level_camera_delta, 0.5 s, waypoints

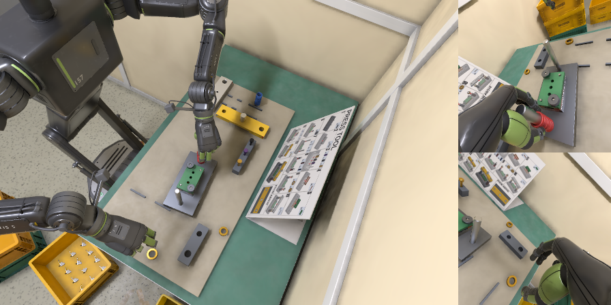R -191 790 153, 0 100 0, 96 0 -26, 48, tips 15 15 124, 24 79 126, 6 79 125, -10 40 66, -21 39 59. L -37 876 455, -7 100 -2, -30 0 95, 22, tips 15 -27 125, 24 -66 125, 6 -63 125, -10 -43 56, -22 -41 51. Base. Camera 972, 6 88 46, 100 -7 0

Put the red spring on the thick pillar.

R500500500500500500499t500500500i500500500m500500500r500500500l500501499 L501507502500500500485t500492498i499504499m500504498r500500500l501500501
